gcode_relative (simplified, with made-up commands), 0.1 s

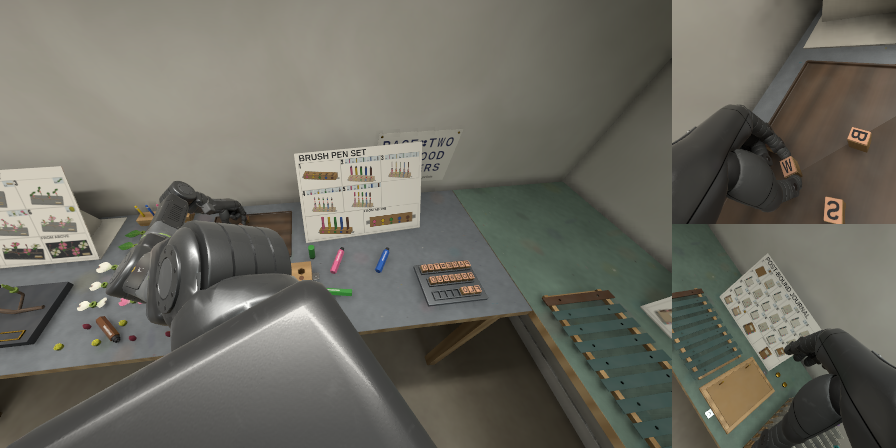R 442 -411 481, 0 0 -100, 100 0 0, 96, tips 15 -12 123, 21 106 124, 4 106 125, -13 107 122, -28 104 102. L 53 729 27, 7 -18 -98, -92 -40 0, 9, tips 16 -29 124, 15 -64 125, 7 -43 74, -10 -41 66, -21 -39 59. Base. Head 57 48. Camera 32 66 671, 37 55 -75, 83 -55 0

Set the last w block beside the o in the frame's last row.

T2 G91 G1 X0.0 Y0.0 Z0.0 A0.0 B0.0 C0.0 S4.9
T2 M100 (index) 0.1 2.8 0.4
